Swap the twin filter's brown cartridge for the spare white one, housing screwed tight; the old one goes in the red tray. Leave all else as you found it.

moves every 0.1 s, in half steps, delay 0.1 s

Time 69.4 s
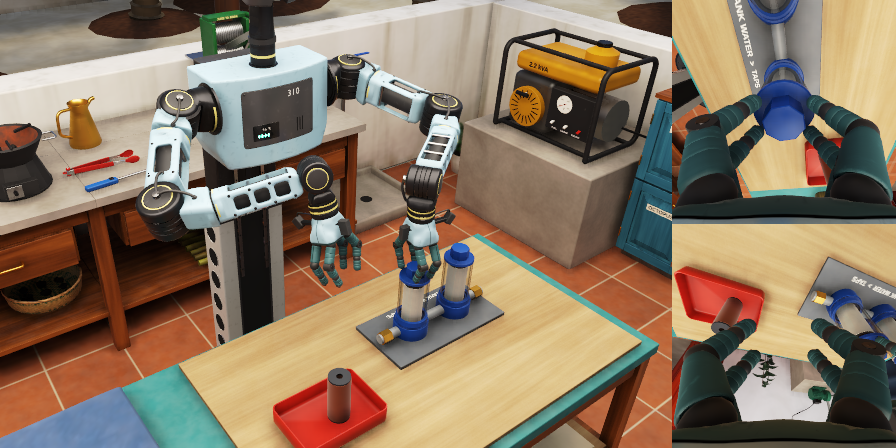C532 R505703531525595483557500582053t519465631i519534631m481534631r481466631e417666530 L548715551500600500552500415043t518530631i519470631m481470631r481530631e566653626

hold
hold
hold
hold
hold
L499500503500506500500t500489500i500511500m500510500r500489500
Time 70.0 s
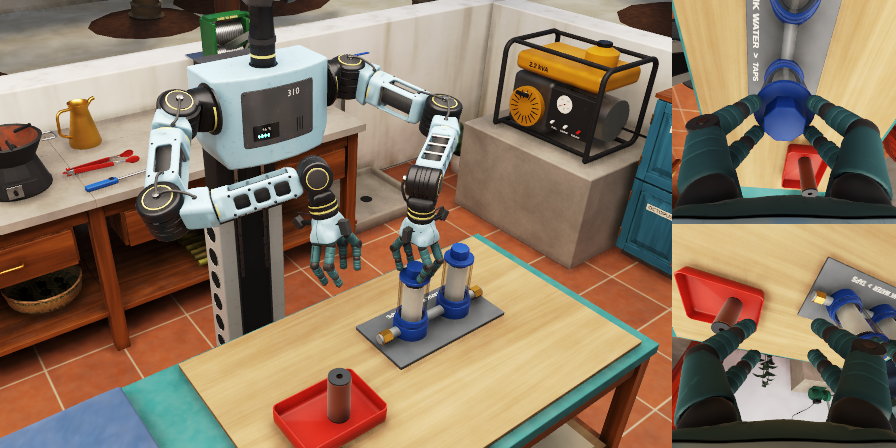C532 R505703531525595483557500582053t519465631i519534631m481534631r481466631e417666530 L548715551500600500567500426043t518530631i519470631m481470631r481530631e566654626

L499500503502510499500t500488500i500512500m500512500r500488500
Lt500488500i500512500m500512500r500488500
Lt500499500i500505500m500507500r500495500
Lt500493497i500511496m500510497r500489496
L499500503500504500500t500478490i500532484m500531485r500467484
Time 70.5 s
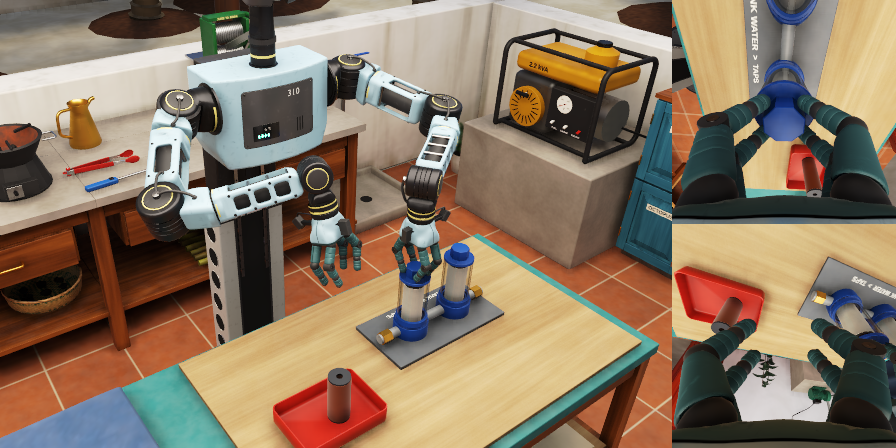C532 R505703531525595483557500582053t519465631i519534631m481534631r481466631e417666530 L548715551500600501564501423026t519521631i519479632m481479632r481522632e566654625

L499500503498522501500t500466481i500546467m500545468r500453467
L499498503498546501500t500473486i500539476m500538476r500460475
L499498503500580500500t499475488m500537478r500462477
L499496503499610498500
L499496503500628500500t499474486i500540474m500539475r500460474
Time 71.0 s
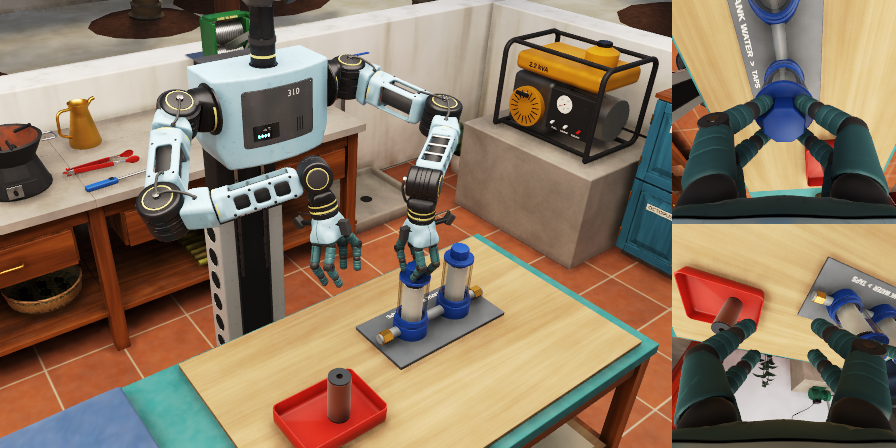C532 R505703531525595483557500582053t519465631i519534631m481534631r481466631e417666530 L548715551500600501541501409020t520518630i519482630m481482630r481519631e566654626

L499498503500638500500t499471484i500543469m500542470r500457469
L499498503500642500500t499468481i500547464m500546465r500453464
L499498503500644500500t499467480i500548461m500547462r500452461
L499496503500642500500
L499496503500642500500
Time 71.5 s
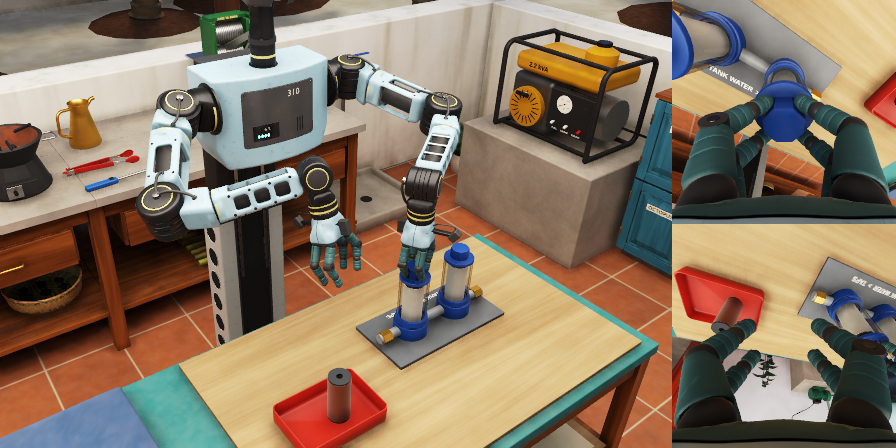C532 R505703531525595483557500582053t519465631i519534631m481534631r481466631e417666530 L548715551500600501442501419019t520517629i519482630m481482630r481518630e566653625

L499496503498642501500
L499496503498644501500
L499496503501644502500
L499496503500644500500
L499496503500642500500
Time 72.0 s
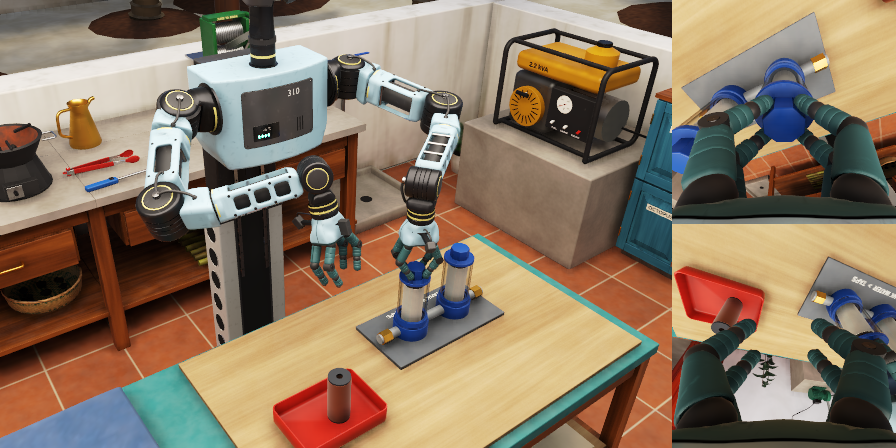C532 R505703531525595483557500582053t519465631i519534631m481534631r481466631e417666530 L548716551501600500400501493019t520517629i519482630m481482630r481518630e566652625

L499496503500642500500
L499496503501642502500
L499496503503644501500
L499496503501644502500
L499496503500640500500
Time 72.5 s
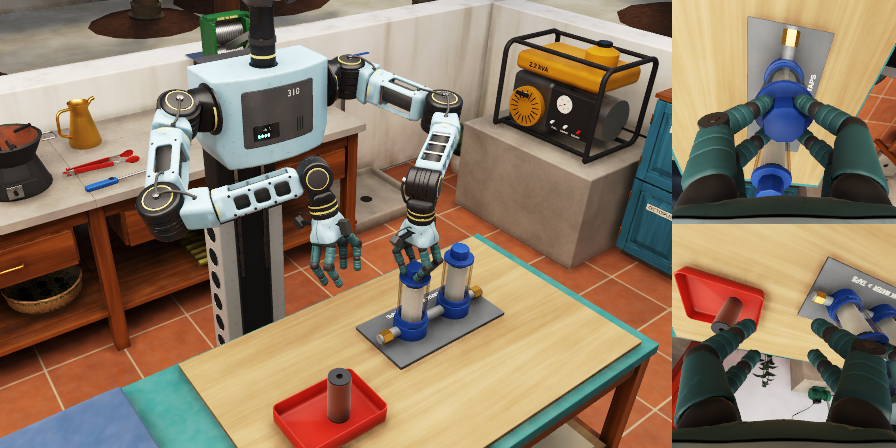C532 R505703531525595483557500582053t519465631i519534631m481534631r481466631e417666530 L548716551500600500438500578019t520517629i519482630m481482630r481518630e566651625

L499496503500620500500
L499496503500594500500
L499496503502560499500
hold
hold
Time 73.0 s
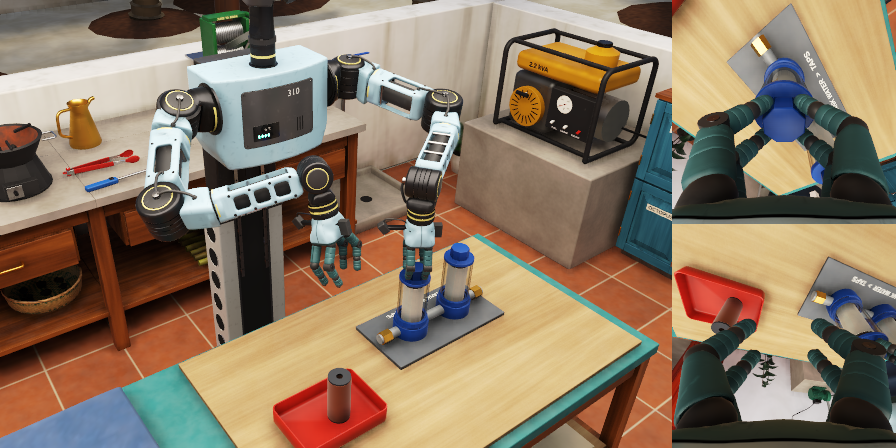C532 R505703531525595483557500582053t519465631i519534631m481534631r481466631e417666530 L548716551501600500504500600019t520517629i519482630m481482630r481518630e566650625

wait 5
L499494503t498468481i501547461m501546462r501452461
Li501547461m501546462r501452461
Li501547461m501546462r501452461
L499494503500500500500i501547461m501547462r501452461
Li501547461m501547461r501452460
Li501547461m501547461r501452460
Li501547461m501547461r501452460
Lt499482492i501529485m501528485r501471485
Lt500499500i500500499m500500501r500500501
L499494503500498500500t500502500i500498500m500498500r500502500
Lt500504500i500496500m500496500r500504500
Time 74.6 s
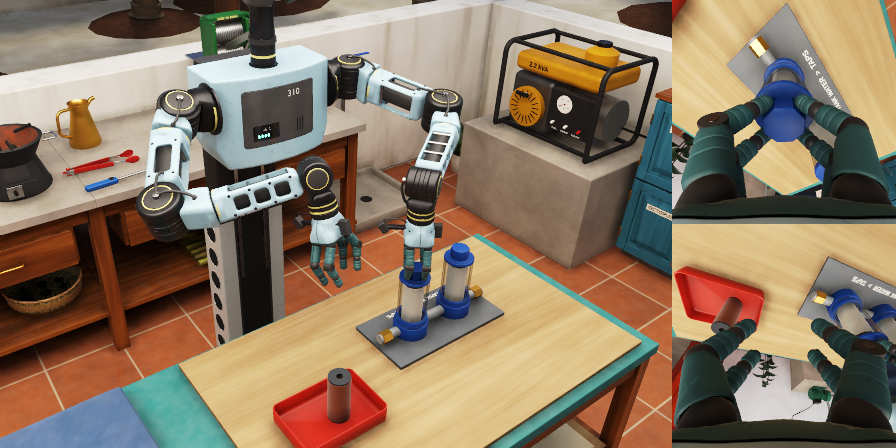C532 R505703531525595483557500582053t519465631i519534631m481534631r481466631e417666530 L548716551500600500505500600021t520518630i519481630m481481630r481519631e566650625

Lt499509500i500492500m500492499r500508499
Lt499510500i500490500m500490499r500509499
L499498503500494500500t499508501m500492500r500508500
L499500503500484500500t499503501i500496500m500496500r500504500
L499500503500462500500m500499501
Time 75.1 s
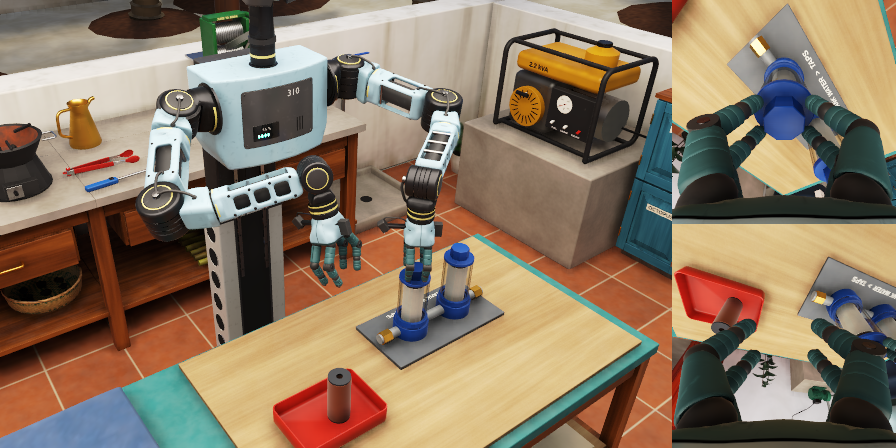C532 R505703531525595483557500582053t519465631i519534631m481534631r481466631e417666530 L548715551500600500503500600043t519530630i519470631m481471630r481530631e566650625

L499500503500434500500r500499500
L499498503500404500500e497498497
L499498503500382500500
L499498503500368500500
R499500503 L499500503499362498500
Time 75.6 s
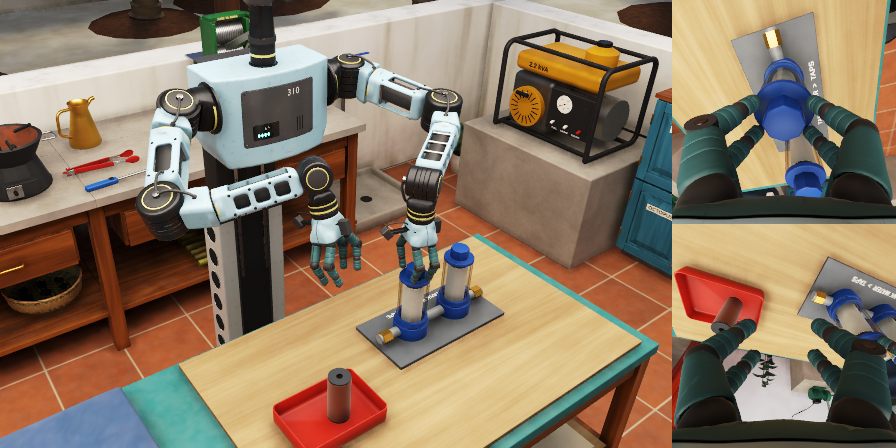C532 R505703531525595483557500582053t519465631i519534631m481534631r481466631e417665530 L548715551500600500451500587043t518529631i519470631m481470631r481529631e566650625

L499500503499360498500
L499498503499358498500
L499498503498358501500
L499498503498358501500
L499498503500358500500
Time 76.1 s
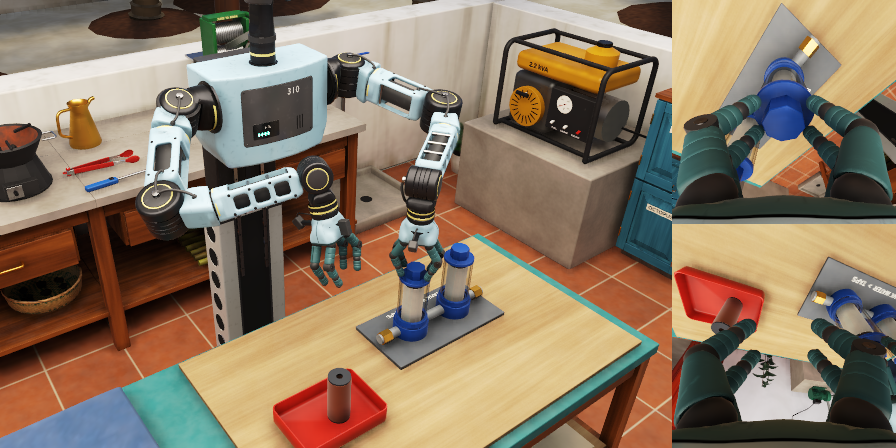C532 R505703531525595483557500582053t519465631i519534631m481534631r481466631e417665530 L548715551500600500402500520043t518529631i519470631m481470631r481529631e566651625

L499500503499358498500
L499498503499358498500
L499498503499358498500
L499498503500358500500
L499500503500358500500
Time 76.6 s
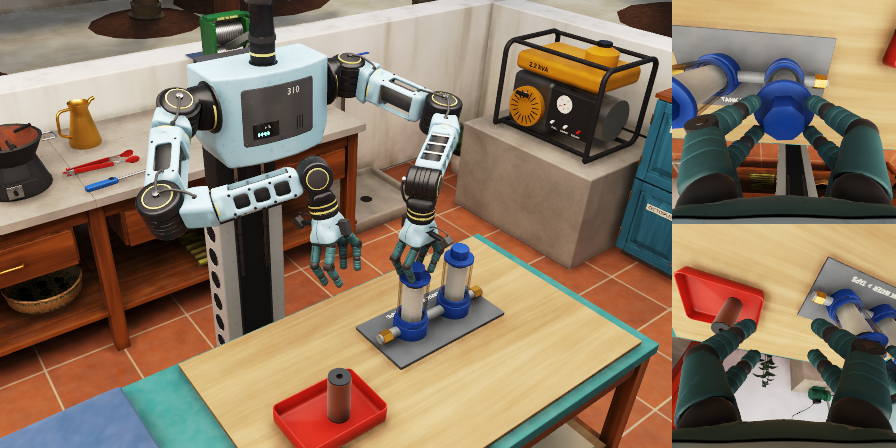C532 R505703531525595483557500582053t519465631i519534631m481534631r481466631e417665530 L548715551500600500436500424043t518529631i519470631m481470631r481529631e566653625

L499500503500358500500e499500496
L499500503499358498500
L499498503499362498500
L499498503499372498500
L499498503500392500500
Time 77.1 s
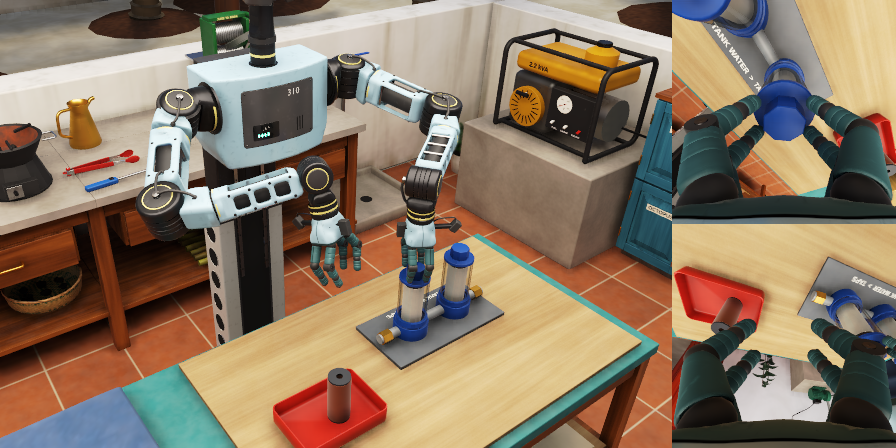C532 R505703531525595483557500582053t519465631i519534631m481534631r481466631e417666530 L548715551501600500526500403043t518529631i519470631m481470631r481529631e566653625

L499498503500420500500
L499500503500448500500
L499498503500472500500
hold
hold
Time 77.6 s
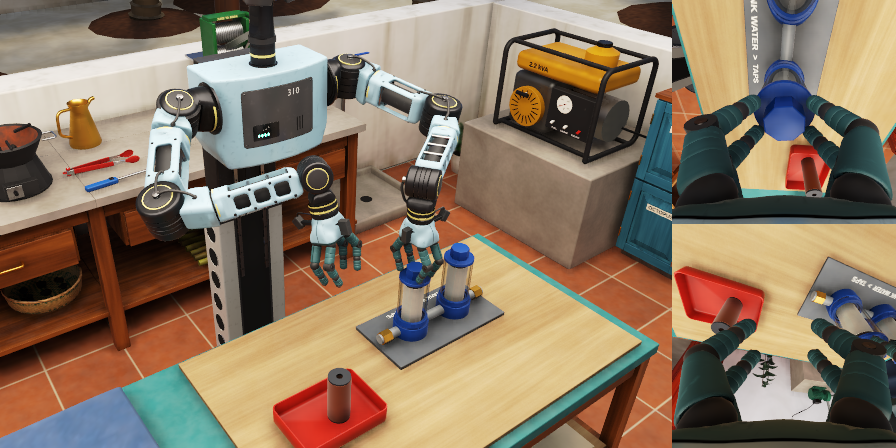C532 R505703531525595483557500582053t519465631i519534631m481534631r481466631e417665530 L548715551500600501566500425043t518529631i519470631m481470631r481529631e566654626

hold
hold
hold
L498500501
L498502501
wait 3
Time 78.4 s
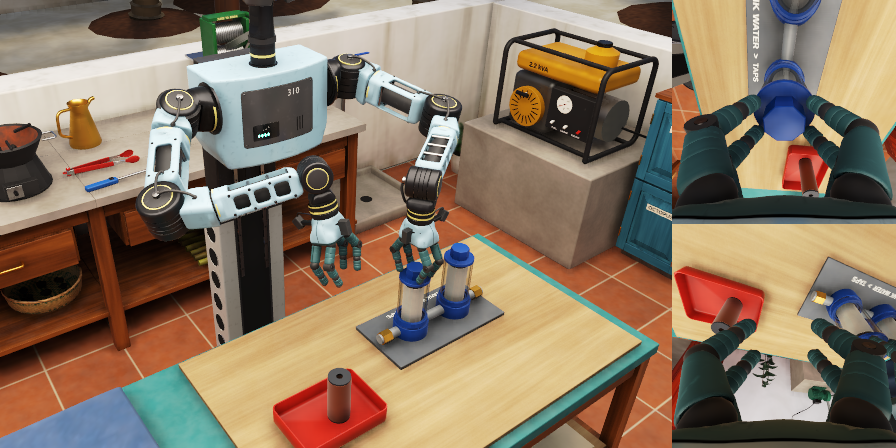C532 R505703531525595483557500582053t519465631i519534631m481534631r481466631e417665530 L548715551500600501567500425043t518529631i519470631m481470631r481529631e565654625

hold
L501498502498496501500t500488500i500511500m500512500r500489500
L501498502498492501500
Lt500488500i500511500m500513500r500488500
Lt500500499i500510500m500506499r500495500
Lt500492497i500510497m500512496r500490497
L499500503500502500500t500477490i500530485m500533483r500470485
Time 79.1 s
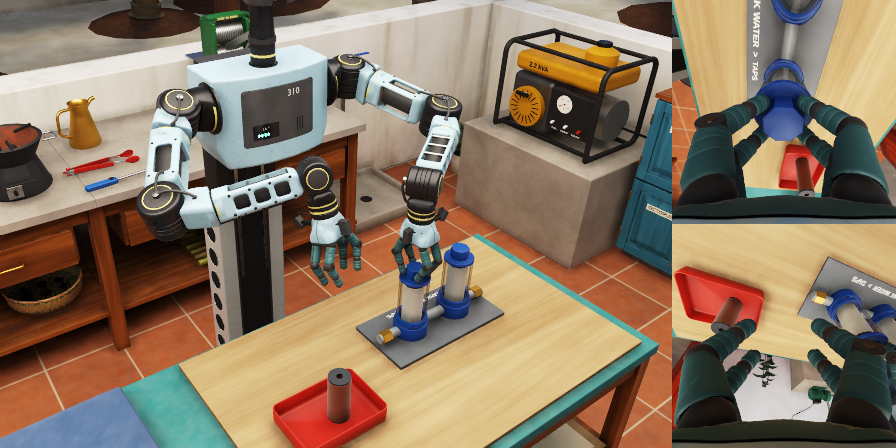C532 R505703531525595483557500582053t519465631i519534631m481534631r481466631e417665530 L548715551500600500569500428026t518521632i519478631m481478632r481520631e566654626

L501500502499518498500t500465480i500545468m500547466r500454467
L501498502499542498500t500463477i500548462m500550460r500451461
L499498503499576498500
L499498503500606500500t499466479m500548461r500453462
L499498503500626500500
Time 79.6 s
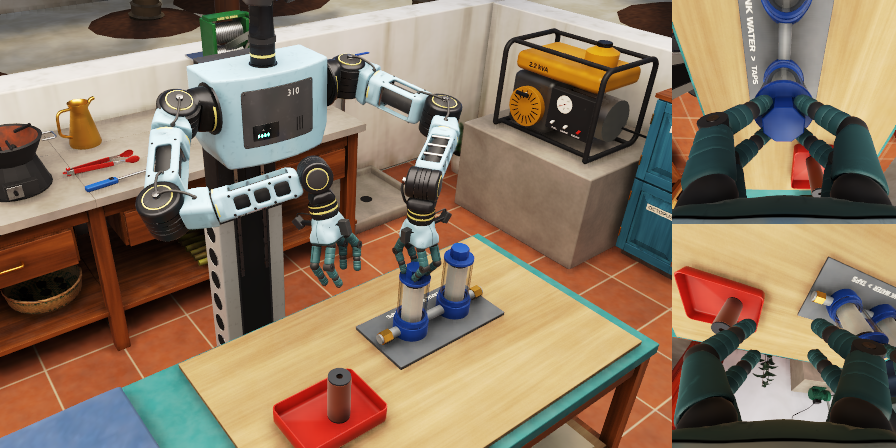C532 R505703531525595483557500582053t519465631i519534631m481534631r481466631e417666530 L548716551500600500549500413020t520517630i519481630m481482631r481518630e566654626

L501498502500634500500i500547462
L501498502499636498500
L501498502499638498500
L501498502497638499500
L501498502498638501500
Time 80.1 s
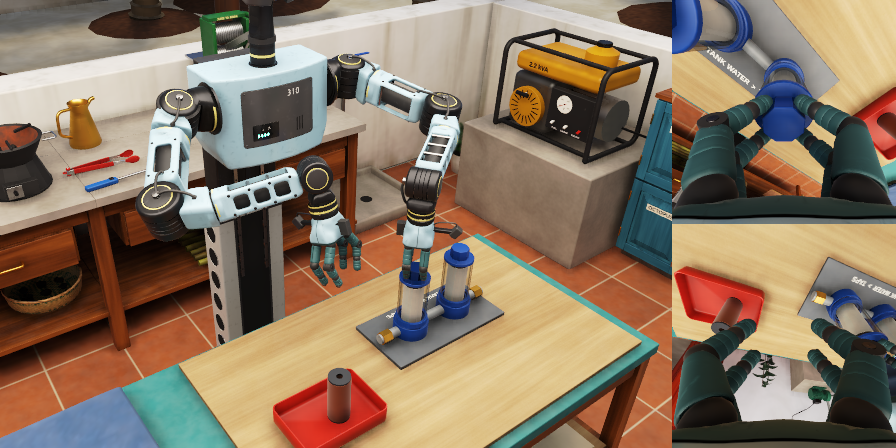C532 R505703531525595483557500582053t519465631i519534631m481534631r481466631e417665530 L548716551500600500470500405020t520517630i519481630m481482631r481518630e566653625

L501498502500638500500
L501498502500638500500
L501498502500640500500
L501498502500640500500
L501498502498638501500
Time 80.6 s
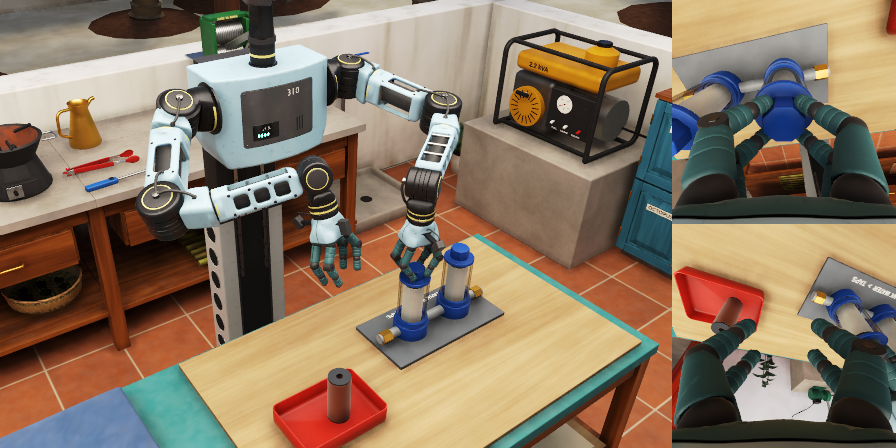C532 R505703531525595483557500582053t519465631i519534631m481534631r481466631e417665530 L548716551500600500405500468020t520517630i519481630m481482631r481518630e566652625

L501498502498638501500
L501498502498636501500
L501498502500630500500
L501498502500614500500
L501498502500596500500
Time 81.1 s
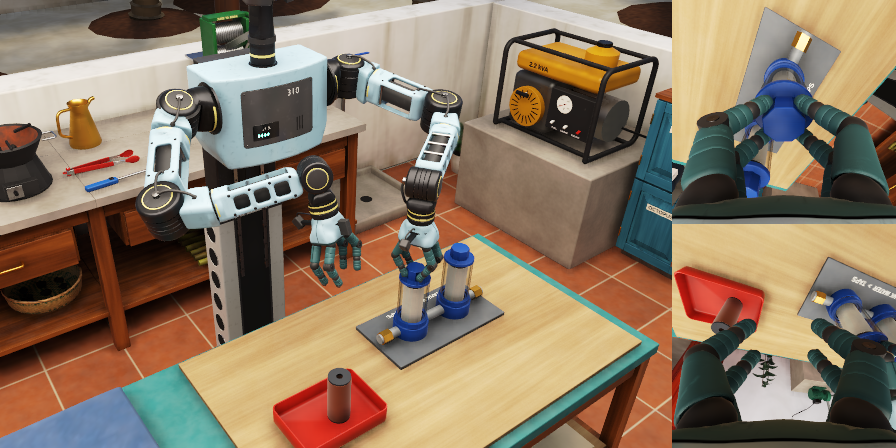C532 R505703531525595483557500582053t519465631i519534631m481534631r481466631e417665530 L548716551500600500418500558020t520517630i519481630m481482630r481518630e566651625

L501498502500582500500
L499498503500570500500
L499498503500558500500t498467480i501547461m501547461r501453461
L499498503500544500500
L499498503500528500500
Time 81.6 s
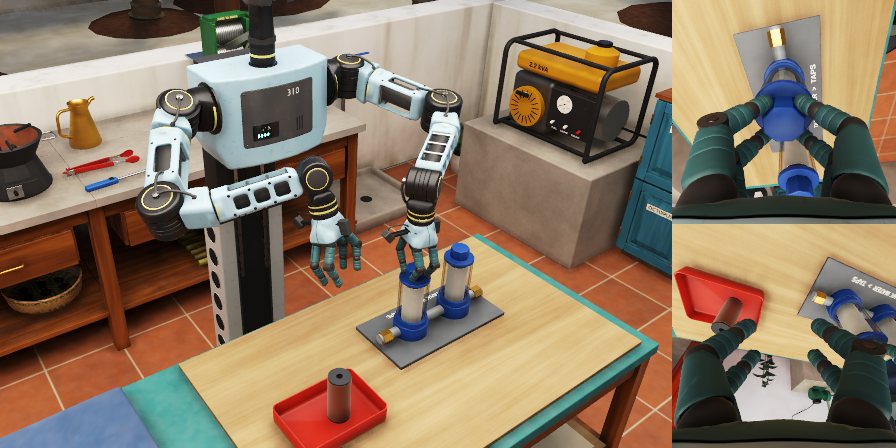C532 R505703531525595483557500582053t519465631i519534631m481534631r481466631e417665530 L548716551500600500465500593020t520517630i519481630m481482630r481518630e566651625

Li501547461m501546462r501453461
R499498503
Li501547461m501545463r501453461
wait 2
Lt498482492i501529485m501527486r501471485
Lt501500500i500500499m500500499r500501500
Lt500502500i500498500m500498500r500502500
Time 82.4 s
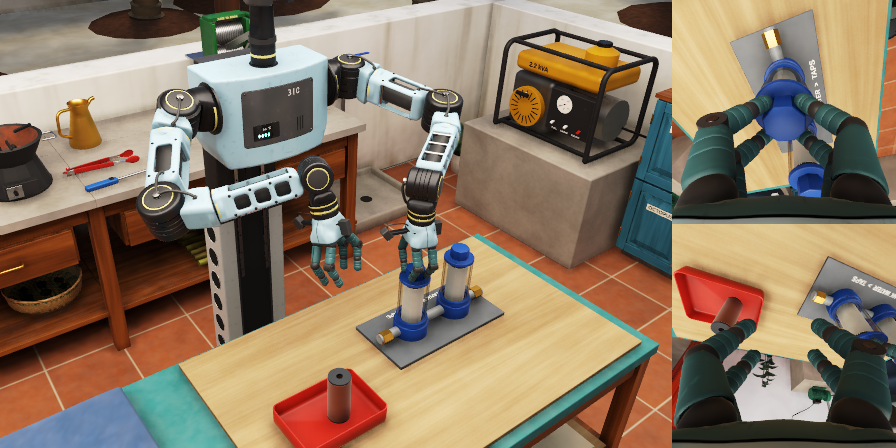C532 R505703531525595483557500582053t519465631i519534631m481534631r481466631e417665530 L548716551500600500471500596021t521517630i519480630m481484630r481518630e566651625

Lt499504500i500497500m500496500r500504500
Lt499511500i500491500m500488500r500510500
L498496501500502500500t499527501i500476500m500474500r500525500
L498492501t497531500i500471499m500465498r500530499
L501484502t498520501i500480500m500478500r500521500
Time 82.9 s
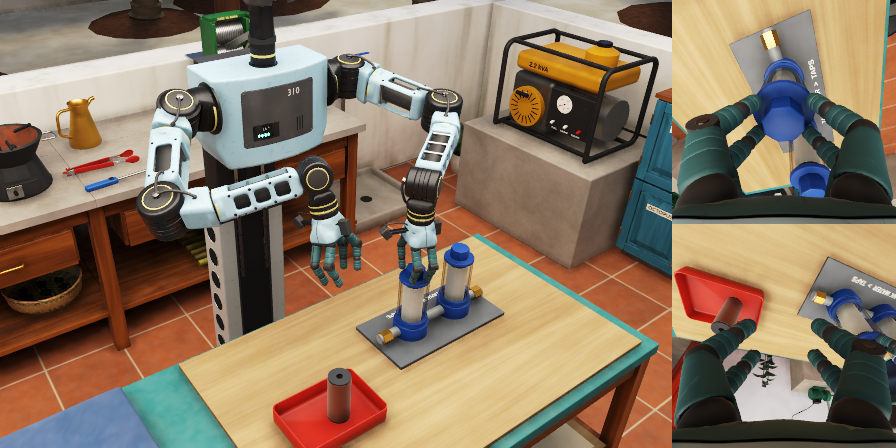C532 R505703531525595483557500582053t519465631i519534631m481534631r481466631e417665530 L548716551500600500473500596053t521535631i519466631m481467631r481533631e566651625

L499470503t498507500i500491500m500490500r500510500
L499456504
L495440510496496499500m500502500
L493432517493494498500
L489430529486488496500m500501500
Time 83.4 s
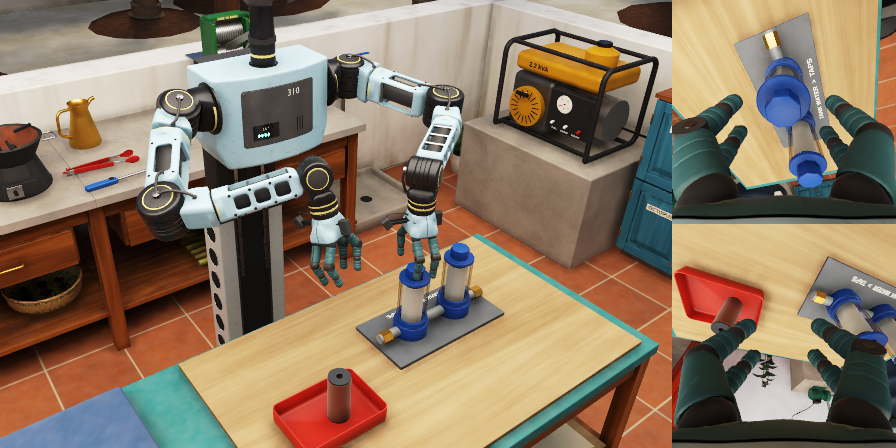C532 R505703531525595483557500582053t519465631i519534631m481534631r481466631e417665530 L548709552500600499472501596080t519548631i519451631m481451631r481548631e567648626

L486434540482482496500
L483440552477476495500
L481444557475472494500e532474570
L480452555475474496500
L482458548478476497500
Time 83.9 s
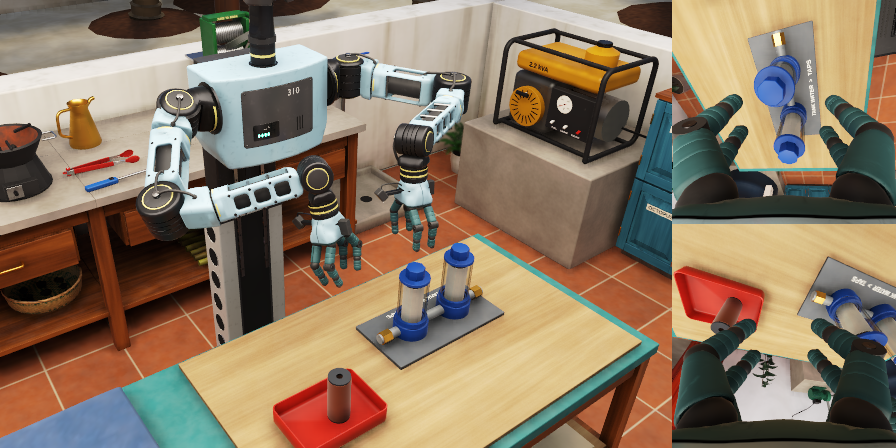C532 R505703531525595483557500582053t519465631i519534631m481534631r481466631e417665530 L545696560505599485460516590080t519548631i519452631m481452631r481548631e573643637

L485470539482482497500
L490478527487488500500
hold
L496494508498496501500
hold
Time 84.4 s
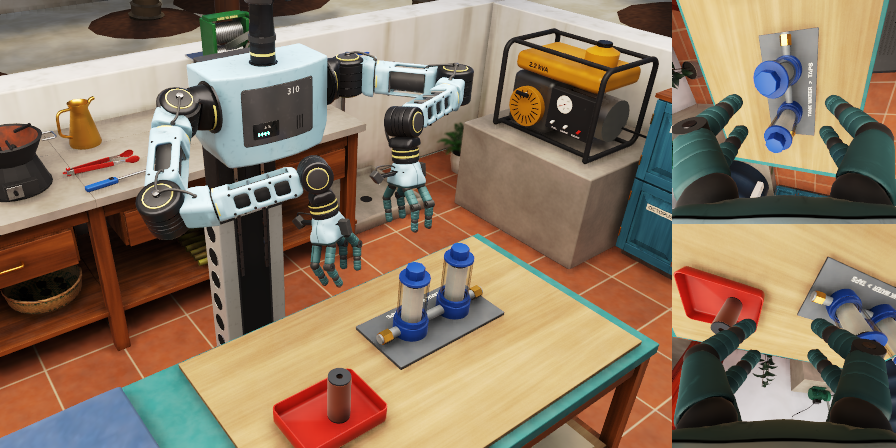C532 R505703531525595483557500582053t519465631i519534631m481534631r481466631e417665530 L543691565508596475451526583080t519548631i519452631m481452631r481548631e576641646

hold
hold
hold
hold
hold
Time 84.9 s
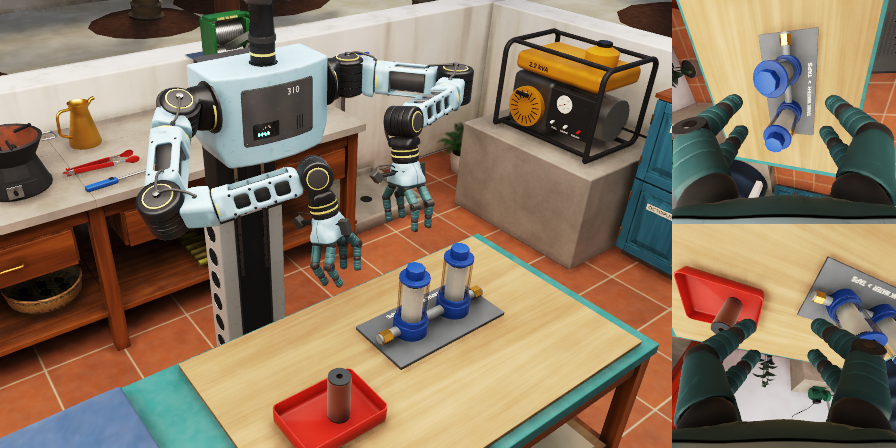C532 R505703531525595483557500582053t519465631i519534631m481534631r481466631e417665530 L543691566509597476451525583080t519548631i519452631m481452631r481548631e576640646

hold
hold
hold
hold
hold
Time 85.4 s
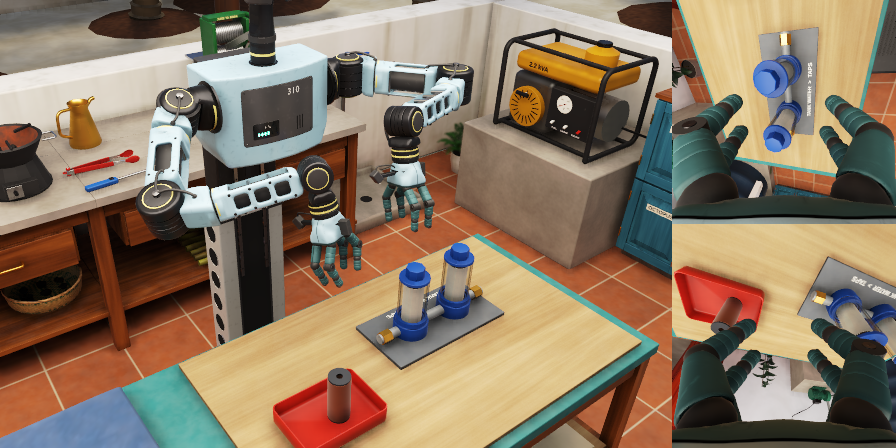C532 R505703531525595483557500582053t519465631i519534631m481534631r481466631e417665530 L543691566509597476451525583080t519548631i519452631m481452631r481548631e576640646

done
